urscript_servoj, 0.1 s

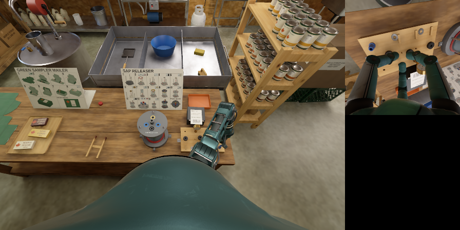R joints 30 31 64 -25 -106 -90, 443 -217 123, 1 31 -95, 61 75 25, 20, tips 0 -18 153, 16 9 153, -16 9 152. Torso joints 819. Base. Head 1 57. Camera 99 2 900, 54 1 -84, 3 -100 0
servoj([0.5297, 0.5325, 1.1090, -0.4323, -1.8453, -1.5775])
rq_move(221)
set_thumb([0.000, -0.018, 0.153])
set_index([0.016, 0.009, 0.153])
set_middle([-0.016, 0.009, 0.152])
set_torso([0.819])
set_base([0.000, 0.000, 0.0000])
set_head([0.0255, 1.0008])

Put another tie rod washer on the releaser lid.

servoj([0.5957, 0.5285, 1.0302, -0.3991, -1.8656, -1.5026])
rq_move(220)
set_thumb([0.000, -0.018, 0.152])
set_index([0.016, 0.010, 0.152])
